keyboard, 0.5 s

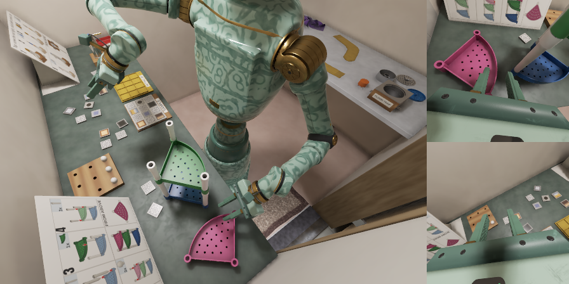R -384 432 492, -74 64 -20, -26 0 97, 40. L 56 663 168, -72 65 -25, -33 0 95, 36. Base. Camera 754, 2 83 56, 100 -3 0

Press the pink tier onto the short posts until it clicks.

L> a11 f30 s2
